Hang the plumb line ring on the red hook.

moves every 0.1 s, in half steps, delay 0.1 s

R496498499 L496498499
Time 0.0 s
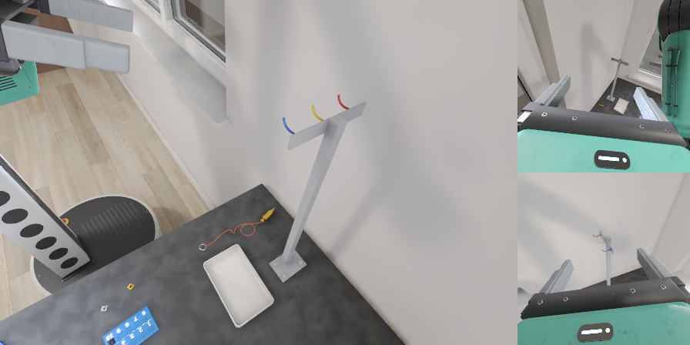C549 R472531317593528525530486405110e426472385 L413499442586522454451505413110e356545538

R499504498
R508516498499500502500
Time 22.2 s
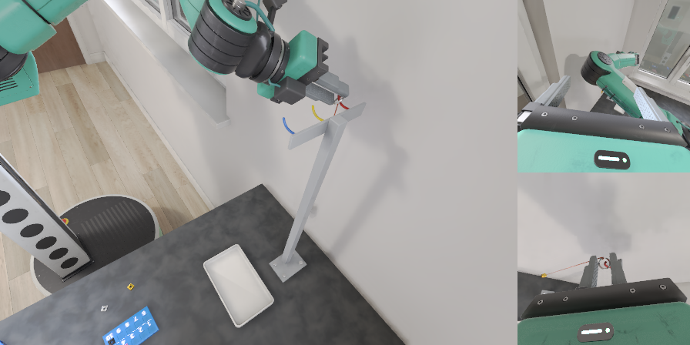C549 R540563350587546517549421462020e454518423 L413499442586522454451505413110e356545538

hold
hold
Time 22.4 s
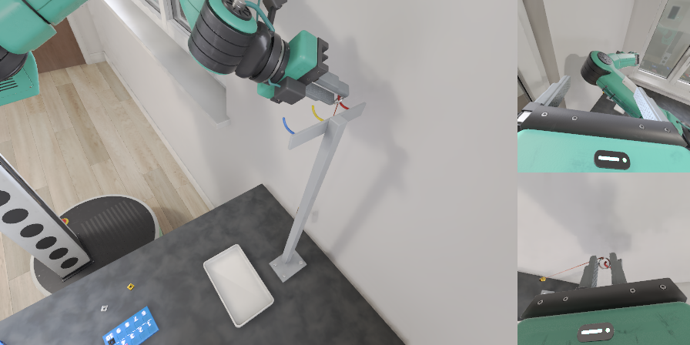C549 R540563350587546517549421462020e454518423 L413499442586522454451505413110e356545538

hold
hold
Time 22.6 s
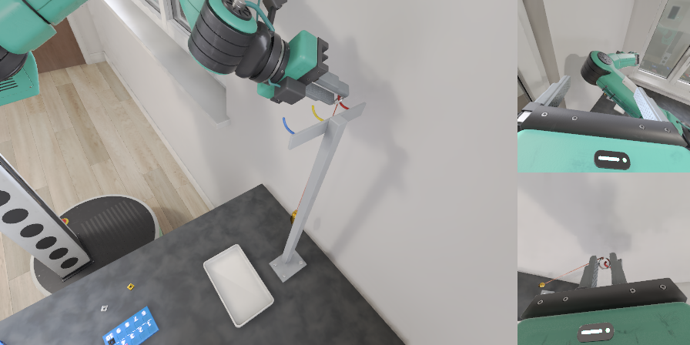C549 R540563350587546517549421462020e454518423 L413499442586522454451505413110e356545538

hold
R499498496501502498500
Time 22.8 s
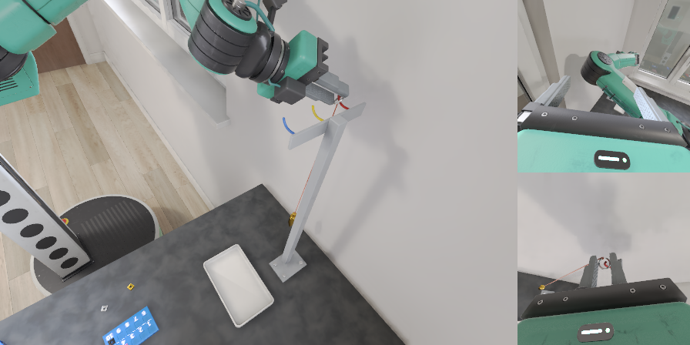C549 R540563350587546517549421462020e454518423 L413499442586522454451505413110e356545538

R502502493
R502506493
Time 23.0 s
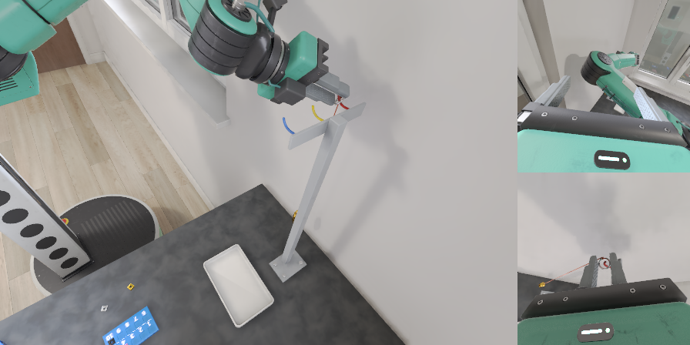C549 R540563349588545517548421461020e454518423 L413499442586522454451505413110e356545538

R501506496500500500517
R498502499
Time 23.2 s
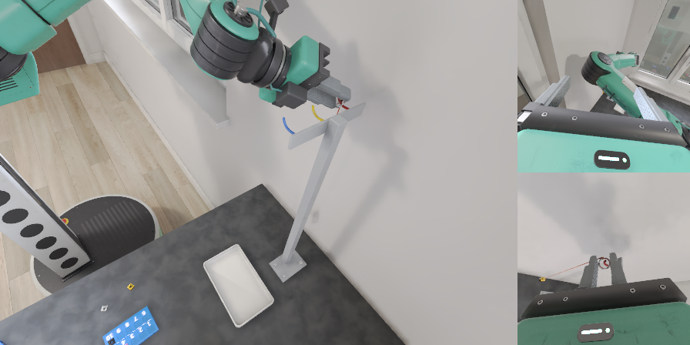C549 R541564349588545517548421461020e455519422 L413499442586522454451505413110e356545538

hold
hold
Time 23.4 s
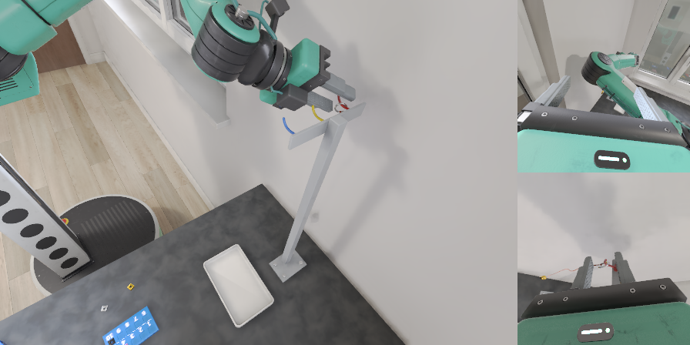C549 R541565348588545517548421461037e456519422 L413499442586522454451505413110e356545538

R494496500
R489492497
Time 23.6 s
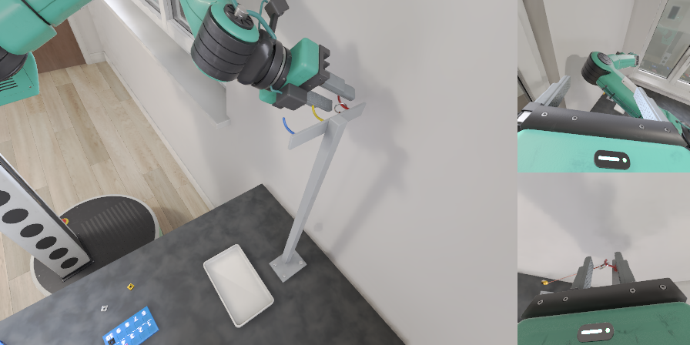C549 R541565349588545517548421461037e456519422 L413499442586522454451505413110e356545538

R478486496
R460476493
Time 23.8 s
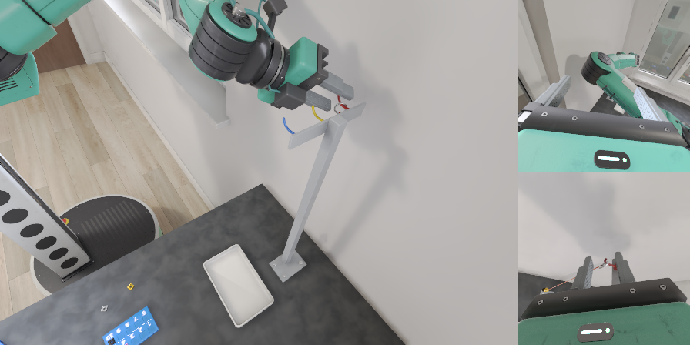C549 R540564348588545517548421461037e455519422 L413499442586522454451505413110e356545538

R445464491e481474505
R432456486e476464505
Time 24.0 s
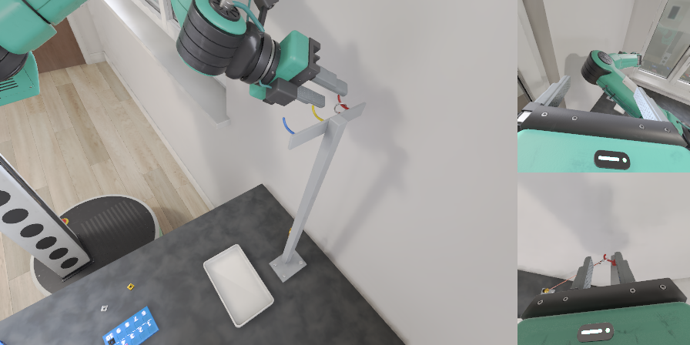C549 R535562347588545517548421461037e454518423 L413499442586522454451505413110e356545538

R423450485e472462504
R427454485e474468503
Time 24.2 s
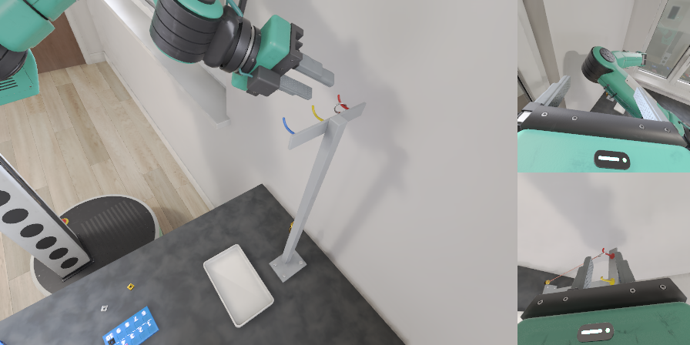C549 R528557346588545516547421461037e452513423 L413499442586522454451505413110e356545538

R438462488e478474502
R458472491
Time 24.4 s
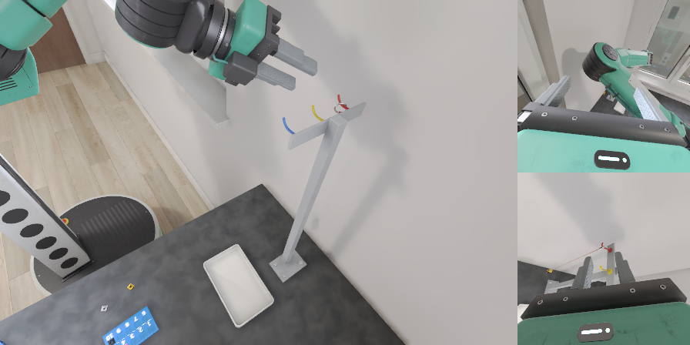C549 R520552345588545517547421461037e449509423 L413499442586522454451505413110e356545538

R474484495
R485492498
